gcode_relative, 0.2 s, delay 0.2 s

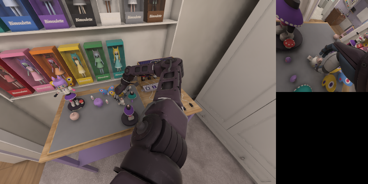R 358 -467 865, 0 0 -100, 54 84 0, 36, tips 13 15 104, 20 64 105, 5 64 105, -8 34 55, -18 33 50. Base. Head -68 43. Camera 81 -110 1357, 27 -66 -70, -93 -38 -1

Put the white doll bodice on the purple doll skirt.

G91 G1 X0.1 Y0.5 Z-1.0 A0.0 B0.0 C0.0 S34.6
M100 (thumb) -0.1 1.1 0.0
M100 (index) 0.0 -2.6 0.0
M100 (middle) 0.0 -1.6 1.0
M100 (little) 0.1 -1.0 0.3
